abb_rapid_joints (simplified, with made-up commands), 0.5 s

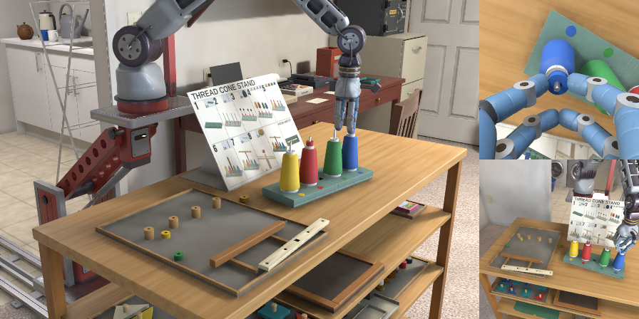R joints -24 48 84 1 49 93, 796 261 157, -2 0 -100, 34 -94 -1, 14, tips 19 -15 146, 18 14 146, -18 5 143, -18 -7 143. Torso joints 535. Base. Camera 1521 -1093 564, -61 73 -32, 77 64 0
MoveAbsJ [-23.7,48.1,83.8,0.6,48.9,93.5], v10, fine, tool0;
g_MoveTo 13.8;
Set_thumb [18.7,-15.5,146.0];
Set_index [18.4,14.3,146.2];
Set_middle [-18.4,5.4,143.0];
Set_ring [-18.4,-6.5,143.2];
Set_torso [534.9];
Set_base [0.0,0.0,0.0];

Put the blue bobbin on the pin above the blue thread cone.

MoveAbsJ [-23.7,48.3,83.9,0.5,48.5,93.5], v10, fine, tool0;
g_MoveTo 0.2;
Set_thumb [19.2,-12.5,145.0];
Set_index [18.4,9.8,144.7];
Set_middle [-18.4,2.9,142.0];
Set_ring [-18.4,-4.0,142.2];
Set_base [-0.2,0.0,0.0];
